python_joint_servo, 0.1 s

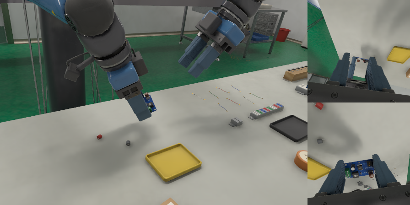R joints -10 20 66 29 -81 -65, 544 -22 62, 0 49 -87, -95 28 16, 54. L joints 0 26 69 32 -105 -91, 547 104 138, -20 -51 -84, 98 -15 -14, 36. Torso joints 845. Camera 937 -281 328, -70 53 -48, 55 83 11
right.servo_j([-0.179, 0.344, 1.143, 0.510, -1.407, -1.127])
right.gripper.move(0.054)
left.servo_j([0.003, 0.449, 1.196, 0.554, -1.832, -1.593])
left.gripper.move(0.036)
torso.move(0.845)

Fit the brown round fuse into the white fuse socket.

right.servo_j([-0.235, 0.349, 1.152, 0.407, -1.415, -0.936])
right.gripper.move(0.044)
left.servo_j([0.004, 0.450, 1.193, 0.554, -1.831, -1.596])
